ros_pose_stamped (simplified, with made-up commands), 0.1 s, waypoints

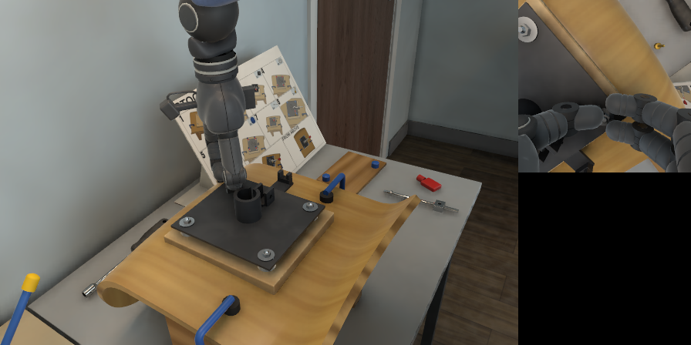R 496 -695 231, -1 0 -100, -7 -100 0, 2, tips 0 -13 159, 15 10 160, -15 13 160. Base. Camera 601 -106 625, -21 -81 -54, -95 29 -7
pose: {position: {x: 0.4964, y: -0.6947, z: 0.2308}, orientation: {x: -0.999, y: 0.034, z: 0.004, w: 0.001}}
gripper: {position: 0.0017}
thumb: {thumb_x: 0.0000, thumb_y: -0.0128, thumb_z: 0.1590}
index: {index_x: 0.0152, index_y: 0.0103, index_z: 0.1596}
middle: {middle_x: -0.0152, middle_y: 0.0126, middle_z: 0.1603}
base: {forward: 0.0000, left: 0.0000, turn_left: 0.000}

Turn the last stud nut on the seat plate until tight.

pose: {position: {x: 0.4945, y: -0.6996, z: 0.2305}, orientation: {x: -0.949, y: 0.315, z: 0.006, w: -0.001}}
gripper: {position: 0.0000}
thumb: {thumb_x: 0.0000, thumb_y: -0.0078, thumb_z: 0.1550}
index: {index_x: 0.0152, index_y: 0.0073, index_z: 0.1576}
middle: {middle_x: -0.0152, middle_y: 0.0076, middle_z: 0.1573}
base: {forward: 0.0003, left: 0.0000, turn_left: 0.000}
